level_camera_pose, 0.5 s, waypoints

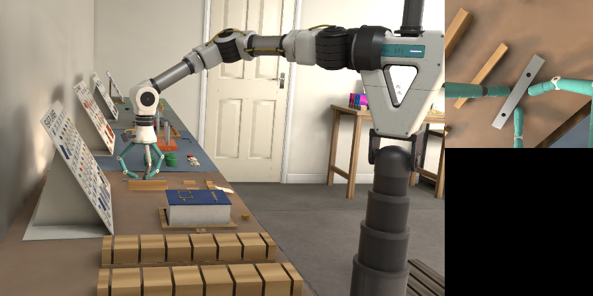R -239 441 1522, 0 100 0, -37 0 93, 34, tips 0 -23 168, 20 12 167, -21 12 167. Base. Camera 1222, 1 19 98, 100 -6 0
R440610630500600500463500593034t500500500i500500500m500500500 B500500500

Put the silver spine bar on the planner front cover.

R440610630500600500463500593019t500505500i492496500m508496500
